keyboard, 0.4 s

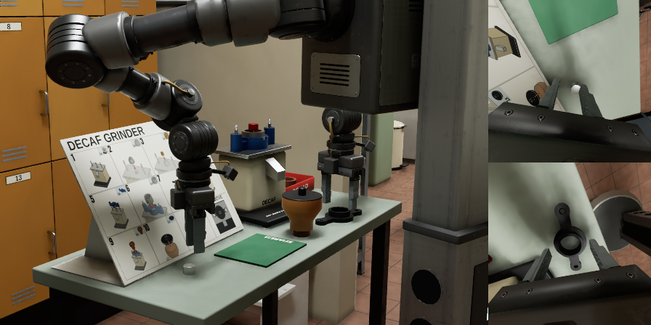R 237 465 1704, 0 100 0, 66 0 -75, 73. L -96 457 1354, 0 100 0, 38 0 -92, 39. Base. Camera 510, 0 21 98, 100 0 0

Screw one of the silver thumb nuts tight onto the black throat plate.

L> a7 f11 s18 q3
